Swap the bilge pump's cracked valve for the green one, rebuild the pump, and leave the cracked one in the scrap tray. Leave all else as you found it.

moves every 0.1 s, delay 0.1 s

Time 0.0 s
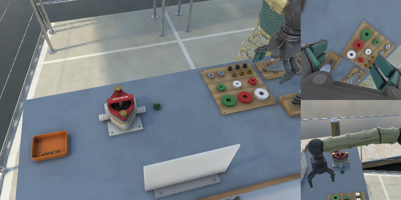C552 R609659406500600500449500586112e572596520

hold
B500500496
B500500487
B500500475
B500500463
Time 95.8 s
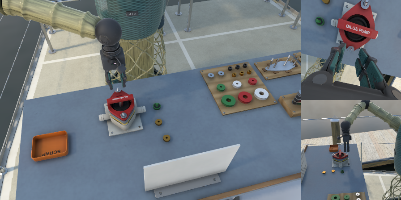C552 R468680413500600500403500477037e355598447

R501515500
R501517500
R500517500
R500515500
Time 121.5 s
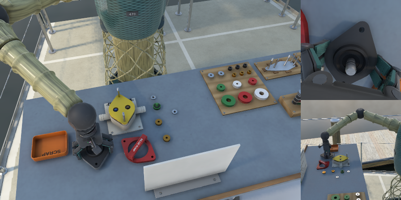C552 R448716356499600500403500477106e364622434

R501504501
hold
hold
hold
R500501500500500500510
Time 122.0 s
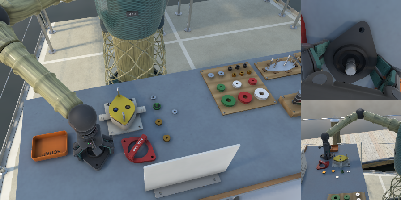C552 R448717356500600500403500477106e364623434

hold
hold
hold
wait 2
R500498500
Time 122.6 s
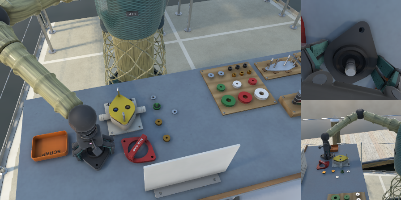C552 R448718356500600500403500477112e364623434

R500495500
R501489501
R501482501
R500474500
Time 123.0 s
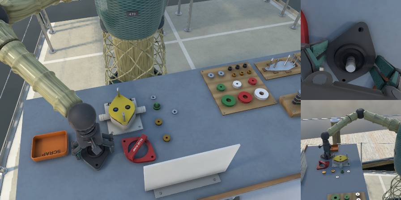C552 R448713356500600500403500477112e363621434

R500469501
R503464505
R506460510
R512462521
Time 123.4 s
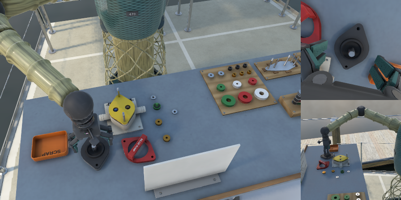C552 R449698358500600500403500477112e362613437

R518467532e495483508
R523476540e496486507
R526485545
R527494548
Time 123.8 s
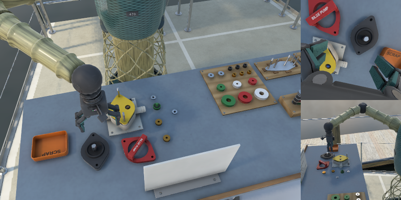C552 R458687374500600500403500477112e360606440

R526501548
R524507544
R521512537
R516515527
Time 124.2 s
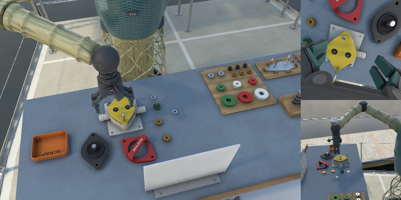C552 R469689393500600500403500477112e362603440

R510515517
R504511508
R501506502
hold
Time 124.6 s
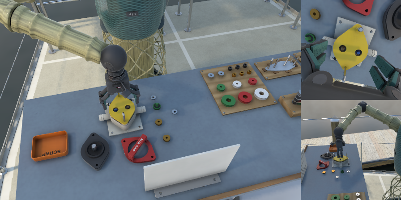C552 R471694397500600500403500477112e363605439

hold
hold
R501501500
R501504500
R500509500
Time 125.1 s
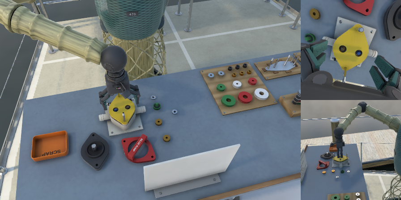C552 R471695397500600500403500477112e363605439

R500514500
R500517500
R501517500
R501514501
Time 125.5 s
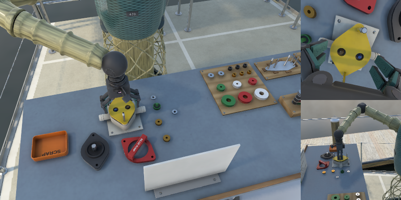C552 R471702397500600501403500477112e364608438

R500510501
R500506500
R501503500
R501502500
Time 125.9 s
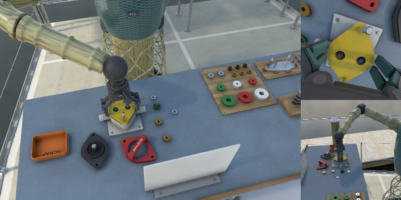C552 R471705397500600501403500477112e364610437

hold
R500499500500500501460
R500499500500500501460
R501500500499500500460
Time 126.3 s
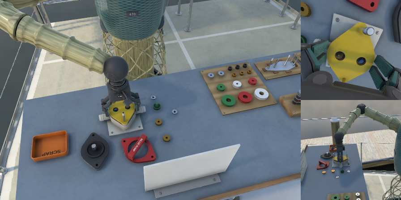C552 R471705397499600501403499477106e365609437

R500500500500500500490
R500500500500500500490
R500500500500500500490
hold
hold
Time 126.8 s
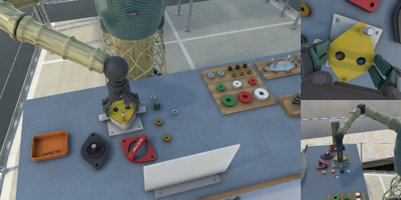C552 R471705397499600500403500477106e365609437

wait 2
R501499501
R501496501
R500488500
R500481500
R500475501
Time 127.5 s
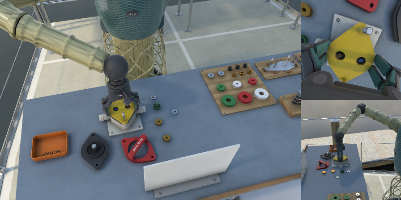C552 R471702397499600500403500477106e364607438

R501472500
R501471500
R498472501
R489476501
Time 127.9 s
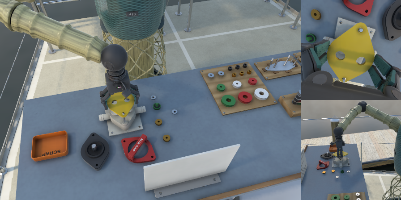C552 R471690397500600500403500477106e363602440

R478482502
R465494503e469505516
R454504504
R447514504
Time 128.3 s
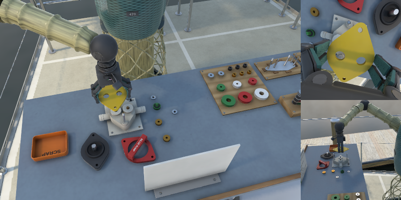C552 R459684398500600500403500477106e350603448

R447521504
R449528504
R453534504
R462539503
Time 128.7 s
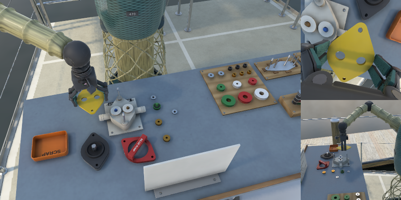C552 R436695400500600500403500477106e333611459

R471542503
R482538502e488521505
R490532501e494516501
R496523500e499510498
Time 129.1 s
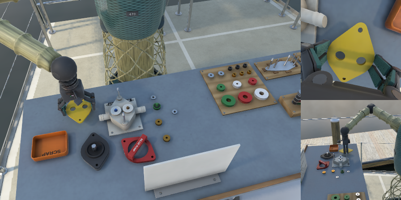C552 R425712401500600501403500477106e327619461

R500515500
R501508500
R501504500
hold
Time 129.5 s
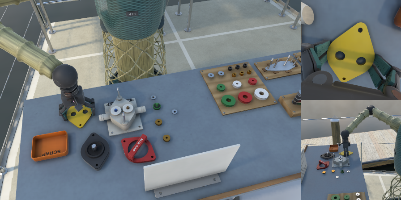C552 R424718401500600500403500477106e327621461

hold
R500501501500500501510
hold
hold
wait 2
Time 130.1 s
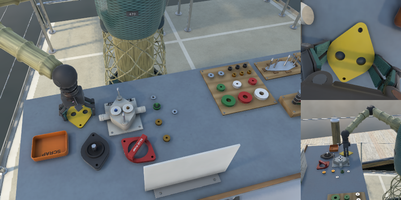C552 R424718401500600500403500477106e327621461

hold
hold
hold
hold
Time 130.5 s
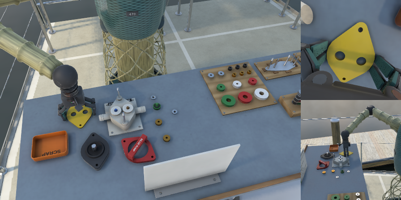C552 R424719401499600500403499477112e327621461

hold
R501498500
R501494500
R502485500500501500500
R504476500500503500493
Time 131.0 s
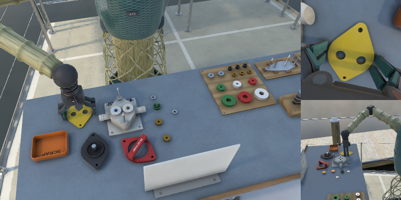C552 R424716401499600500402499478112e327620461

R513465500500510500500
R523458500500519500482
R535456498500529500500
R544460498500536500486
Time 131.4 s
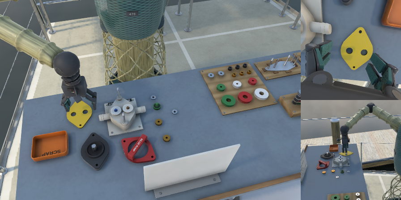C552 R434699401500600500400500506094e333611459

R549466498500540500500e536473479
R552472498500543500484e540475478
R552479498500544500500e543477478
R553485498500545500484
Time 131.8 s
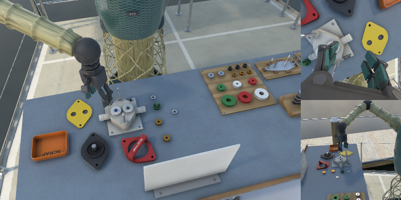C552 R456686400499600500424499565068e351599449

R550495498500543499500
R547505499500539499500
R534513499499529499500
R520519499499517499500
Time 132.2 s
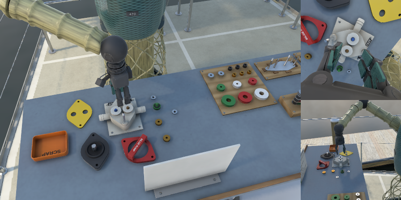C552 R476687399500600500470499595055e369593441

R507517500500508499500
R501510500
R500503500
hold
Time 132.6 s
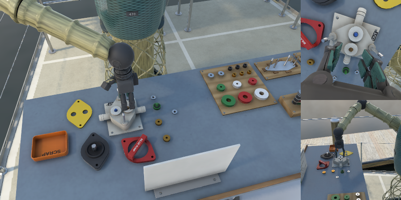C552 R477692399500600501477499597055e371595439

hold
hold
R500502500
R500504500
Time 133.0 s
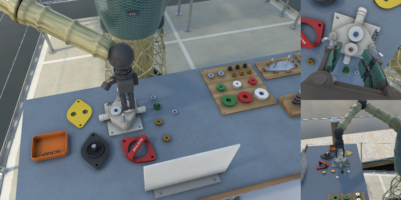C552 R477692399501600500477500597055e371595439

R500509500
R500514500500500501500
R500517500
R500518501
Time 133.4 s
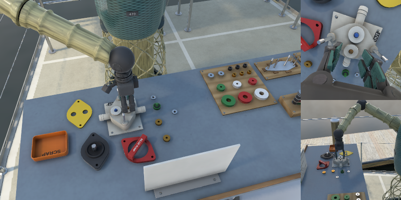C552 R477698399500600501477499597055e372597438

R500515501
R500510500
R500506500
R500504500
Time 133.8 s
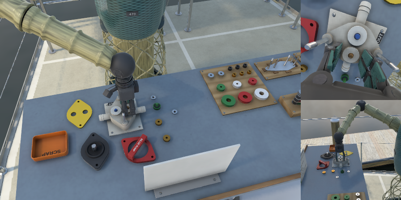C552 R477703399500600501477499597055e373599437

hold
hold
R501499501500500500460
R501499501499500500460
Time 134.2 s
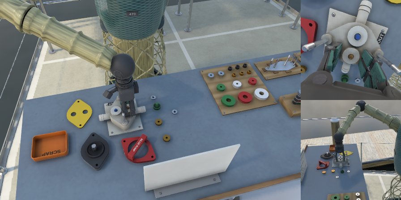C552 R477703399500600501477499597052e373599436

R500500500499500500460
R500501500500500500490
R500500500501500500490
R500500500500500500490
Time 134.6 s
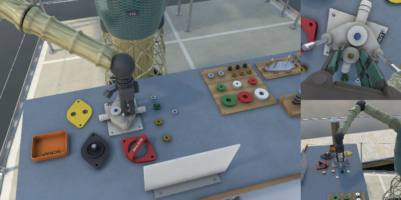C552 R477703399500600500477500597040e373599436

hold
hold
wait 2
R501498500
R501496500
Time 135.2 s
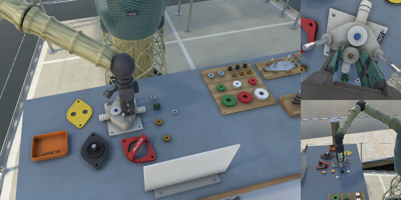C552 R477703399500600500477500597040e373599437

R500489500
R502483501
R511480506500495500500
R523482512500490500500
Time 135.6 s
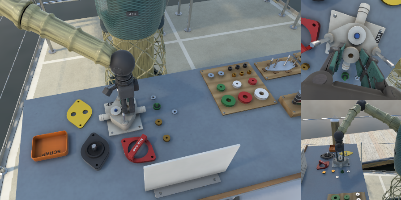C552 R478698399500600500476500597040e373596438

R535489518500484501500
R544495522500480500500
R549502525500478500500
R551507526501477500500
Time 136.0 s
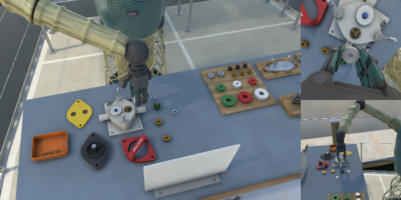C552 R494694407499600500452500588040e387594433

R551512526501477500500
R549516525500478499500
R544522523500480499500
R538526520500483499500
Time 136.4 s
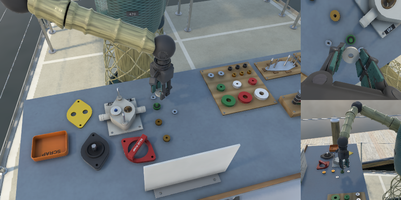C552 R516700418499600500425499566040e407599427

R527528513500487499500
R515526507500493499500
R505521503500497499500
R501515502
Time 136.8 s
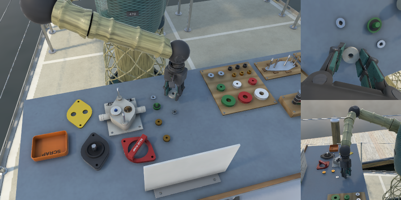C552 R527711423500600500415500553040e416606424

R500508501
R500504500
hold
hold
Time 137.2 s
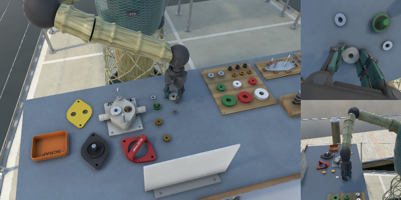C552 R527714423500600500415500553040e417608424

R500501500500500500512
hold
hold
hold
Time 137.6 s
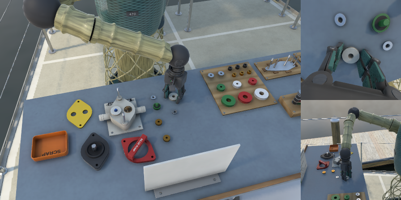C552 R527715423500600500415500553052e417608424

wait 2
R500499500
R500495500
R500487500
R498479499500499500500
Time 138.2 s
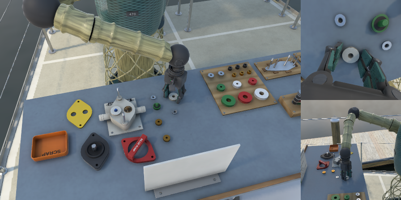C552 R527712423500600500415500553052e416606424

R490470494499495500500
R480463489500491501493
R469464482500486501500
R461468476500482500493
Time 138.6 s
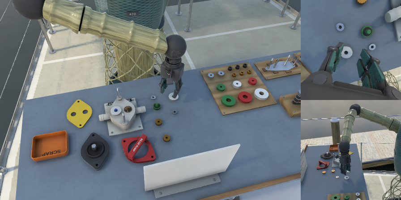C552 R519698419500600499409500541045e405600427

R456474473501479500500
R453479472500478500496
R452485471500478501500
R452490471500477501494
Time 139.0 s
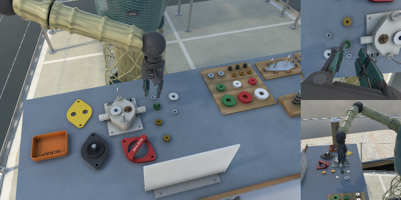C552 R498688407500600500400500509035e384600432

R455497473500478501500
R460503476500481501500
R471508483500487500500
R482511489500491500500
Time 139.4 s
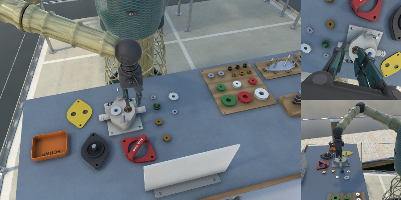C552 R481689397501600500402501481029e369605436

R492509495
R498505498
R500502500499500501500
hold
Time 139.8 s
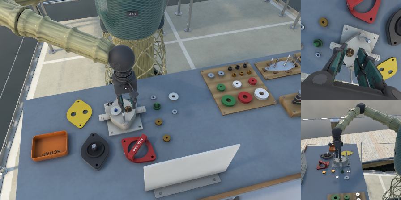C552 R478692395500600500403500477029e368607436

R501499501500500500500
hold
R501500500
R500502500
R500504500e498506499
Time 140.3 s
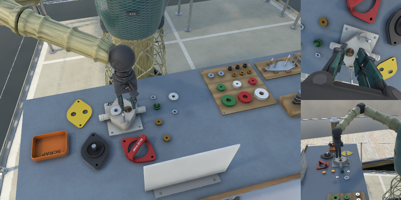C552 R478692395500600500403500477029e368607436

R501509500
R501514500501499500500
R501517500
R501517501
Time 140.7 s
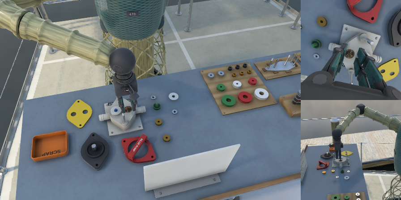C552 R478696395500600501403500477029e369611434

R500514501
R500511501
R500507500
R500504500
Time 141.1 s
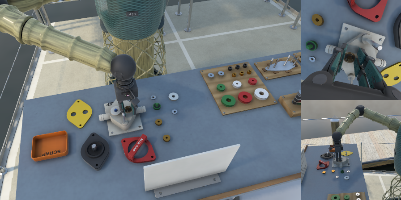C552 R478702395500600501403500477029e369613434

hold
hold
R501499500500500500471
hold
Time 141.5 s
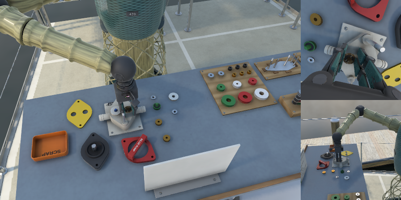C552 R478703395500600501403500477029e369613433

hold
hold
hold
hold
R500498500
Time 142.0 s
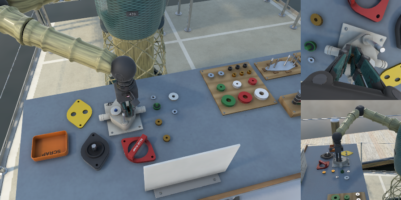C552 R478703395500600501403500477011e369613433

R500495500
R500487501
R499480500
R495475498
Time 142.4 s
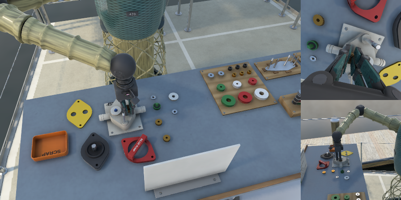C552 R478698395500600501403500477011e368611434

R487474494
R473478487
R461483480500501500500
R452488476
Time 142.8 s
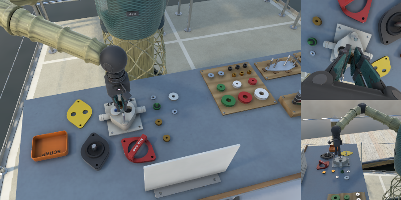C552 R467688390500600501403500477011e360608440

R447492474
R446496473
R445499472
R445502473e473513515
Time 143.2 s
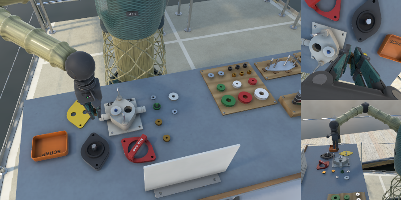C552 R443686378501600501403501477011e347610447

R446504473500501501500e476513514
R446507473
R447510474
R452514476499501500500
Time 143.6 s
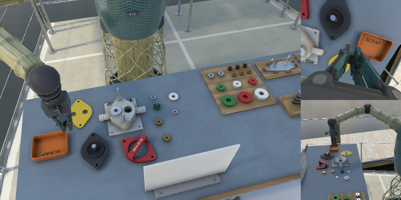C552 R419689366500600501402501478011e337616453

R458518479
R470519485
R482519491
R493513496
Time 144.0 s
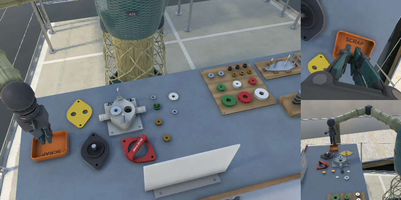C552 R404697360501600501402501479011e334620455

R499506499
hold
hold
hold
R501502500
